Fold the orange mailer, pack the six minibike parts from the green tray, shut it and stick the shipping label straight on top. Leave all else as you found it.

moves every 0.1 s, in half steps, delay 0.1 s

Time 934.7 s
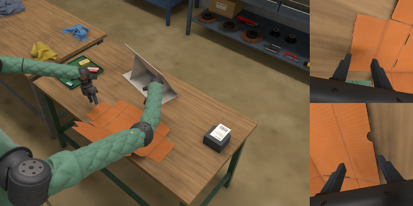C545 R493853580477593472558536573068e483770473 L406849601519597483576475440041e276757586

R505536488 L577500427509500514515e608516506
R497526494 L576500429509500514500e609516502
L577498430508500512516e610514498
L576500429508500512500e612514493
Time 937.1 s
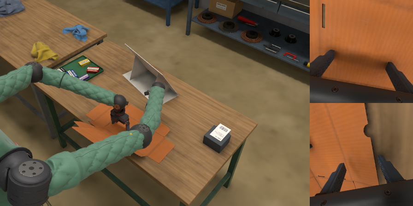C545 R494860576477593471557537573068e482774472 L448863563497600496578500437109e331767581

R494478489
R491470486
R488466484
R485466478
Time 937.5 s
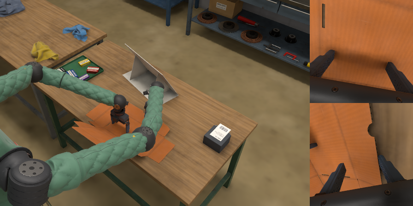C545 R492857575477593471557537573069e486773468 L448863563497600496578500437109e331767581

R483470477
R488482481e497494506
R492494488
R495498493
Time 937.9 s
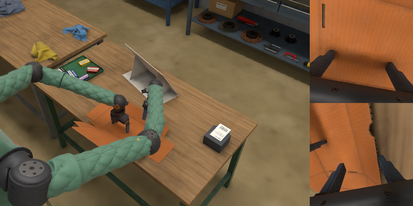C545 R490851572478593472557536573069e491772463 L448863563497600496578500437109e331767581

hold
R495496490499500501479
R490484475
R485474454499500501473
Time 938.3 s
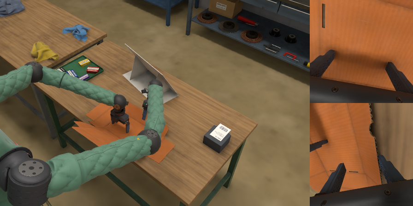C545 R490850572478593471557536573069e492771463 L448863563497600496578500437109e331767581

R480478433500500500500
R474492425504500498500
R468512428
R463526437500500500500e514524461
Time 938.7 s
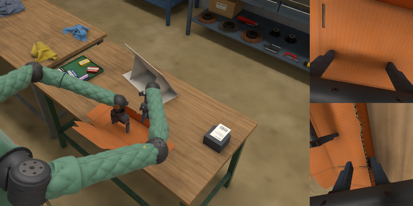C545 R486847560479594473558534574037e501773449 L448863562497600496578500437109e331767581

R466538448
R474542463
R482538475
R486538479
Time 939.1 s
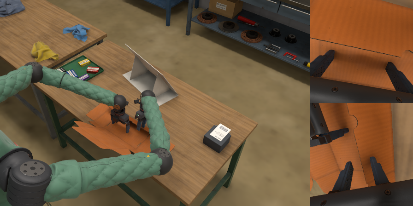C545 R480852551479594474558533574037e504777440 L448863562497600497578500437109e331767581

R488536481
hold
hold
hold
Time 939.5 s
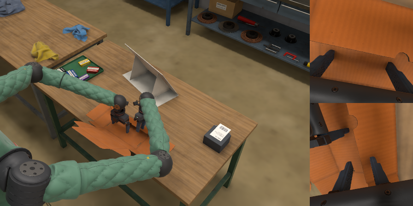C545 R479854550480595476558532575037e504778439 L448863562497600497578500437109e331767581

hold
hold
hold
R495516490
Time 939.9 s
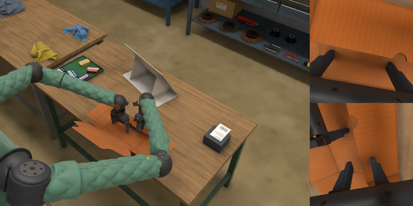C545 R478855549480595475558532575036e504779439 L448863562497600497578500437109e331767581

R503494500499500499500
R510472512504500496500
R521458530511500491500
R528462544518500486500
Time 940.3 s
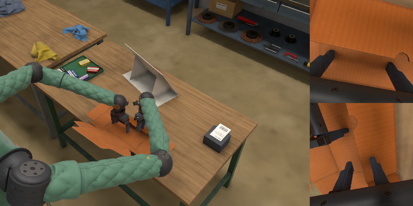C545 R479853550481595476559530575036e504778439 L448863562497600496578500437109e331767581

R526482551522500482500e494482524
R522504556525500482496e489492527
R515528546519500485500
R507544534516500488492
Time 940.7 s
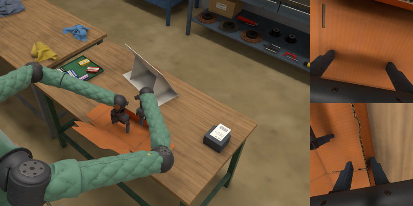C545 R485849561492599490561513578036e505774442 L448863562497600496578500437109e331767581

R502550521512500490500
R501548514510500492500
R499528507
hold
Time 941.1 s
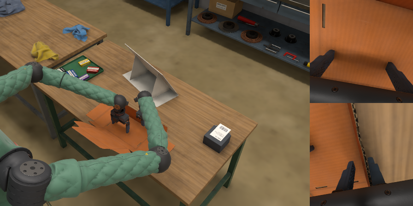C545 R486859567499600499562501579028e502778444 L448863562497600496578500437109e331767581

hold
R500498497500500500472
hold
hold
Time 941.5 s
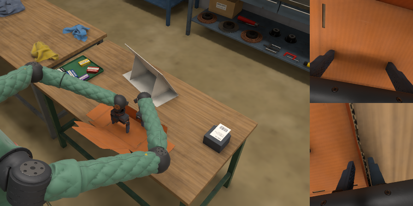C545 R486861567500600500562500579025e501778444 L448863562497600496578500437109e331767581

hold
hold
hold
R501502499 L494488500
R501504499 L490464505
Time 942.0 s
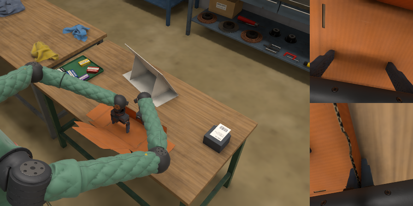C545 R486861567500600499562501579003e501779444 L448863563497600497578500437109e331767581

L475456521500500503500
L456466539499500499500
L435482557496498496500e437488516
R500504497 L425488567497498494500e429486516
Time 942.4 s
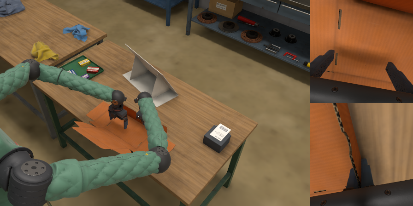C545 R486861567500600499562501579003e501778444 L443857567496600497578501438110e325763583

L419492577497500494500
L420494570495500493500
L415492558500498492500
L404492540508500488500e401486505
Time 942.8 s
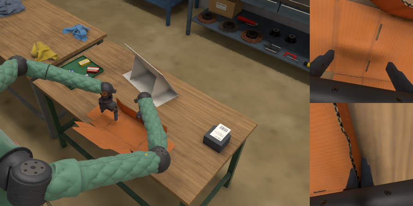C545 R486861567500600499562501579003e501778443 L428856582501600493578495438110e307760587

L404494510516500488500
L403492493522500485500
L406494482523500483500
L406494479525500482500
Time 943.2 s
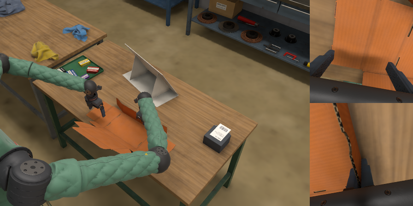C545 R486861567500600499562501579003e502778443 L408855587510599503578494438110e283756587

L415504474526500480500
L426518465526500480500
L454532455525500482500e451526477
L483536447522500485500e485536484
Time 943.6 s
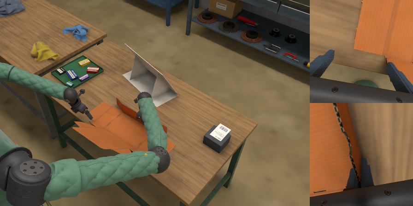C545 R486861567500600499562501579003e501779443 L389856582524595521577495437110e259757582

L523518454e525534499
L547500467500500500500e553524510
L555476502488500508500e562496521
L549464529477500514500e563474525
